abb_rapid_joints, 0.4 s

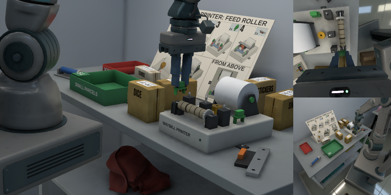R joints 61 8 25 128 -5 45 -105, 347 -219 134, 0 0 -100, -96 29 0, 21. Torso joints 479. Base. Camera -580 -784 399, 78 56 -28, 59 -80 5
MoveAbsJ [60.6,8.4,25.1,127.7,-5.2,44.8,-105.0], vmax, fine, tool0;
g_MoveTo 20.6;
Set_torso [478.7];
Set_base [0.0,0.0,0.0];

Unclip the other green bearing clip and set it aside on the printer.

MoveAbsJ [56.3,15.5,25.8,117.1,-8.9,49.4,-98.3], vmax, fine, tool0;
g_MoveTo 0.0;
Set_base [0.1,0.0,0.0];
